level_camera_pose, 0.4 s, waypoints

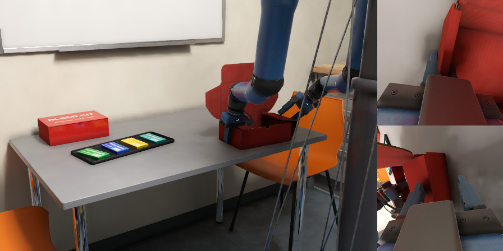R 432 458 1762, -75 66 -4, 61 72 32, 66. L 166 512 1615, -14 95 27, 89 0 46, 13. Base. Camera 1265, 0 27 96, 100 0 0
R608615690425566496561572532066 L542628654486595527589500546013 B500500500

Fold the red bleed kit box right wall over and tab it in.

R597611686435576502572560537057 L542630654486595528589500545000
